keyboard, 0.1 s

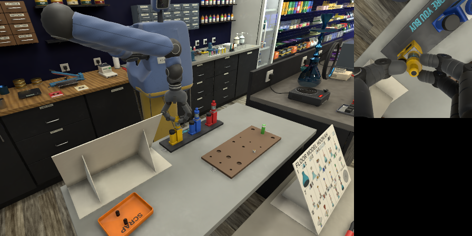R -26 501 888, 0 100 1, 99 0 -13, 18, tips 0 -22 158, 15 19 160, -15 18 160. Base. Camera 640, -3 48 88, 100 5 0

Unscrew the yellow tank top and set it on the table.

> q10 x15
